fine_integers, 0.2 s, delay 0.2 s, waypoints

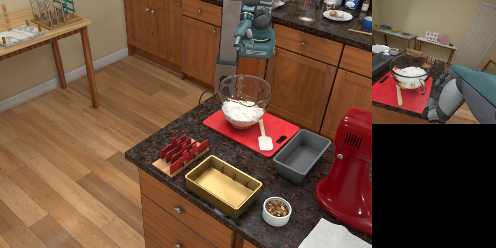R 13 -476 1158, 35 -31 -89, -66 -75 0, 22, tips 16 21 106, 17 73 107, 6 43 74. Base. Camera 50 -2056 1915, -15 79 -60, 98 20 1
1264,-47576,115826,27137,-10155,6619,2152,1641,2148,10628,1654,7282,10741,586,4317,7424,0,0,0

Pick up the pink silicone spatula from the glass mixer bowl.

1339,-47655,115806,27158,-10127,6655,2094,1642,2170,10666,1618,7292,10741,587,4318,7293,6440,-265,-877
